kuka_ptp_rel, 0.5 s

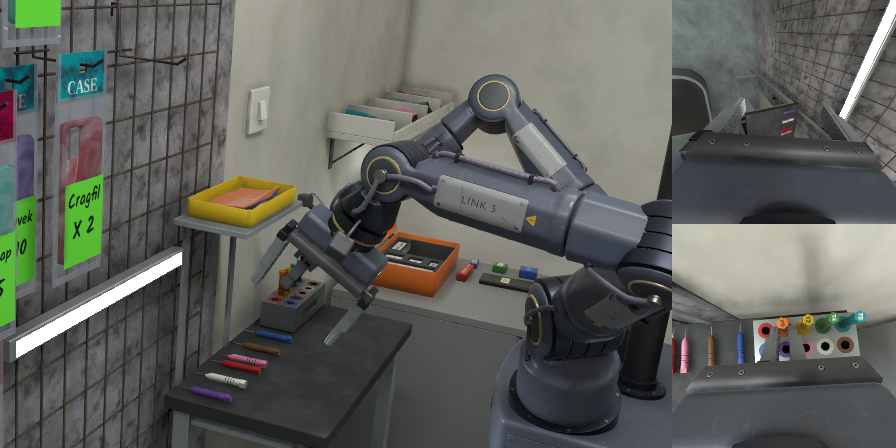R joints 1 51 10 90 -85 23 68, 650 -141 89, 58 4 -81, 7 -100 0, 12. L joints -59 -40 -58 111 -55 64 -80, 372 432 290, 50 -2 -87, 86 7 50, 110. Torso joints 508. Base. Camera -66 1416 713, 36 -89 -28, -91 -40 10

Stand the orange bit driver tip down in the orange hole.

R: PTP_REL {A1 -0.08, A2 0.37, A3 -0.26, A4 -0.12, A5 -0.43, A6 -0.16, A7 0.46}
R: GRIP(27.0)
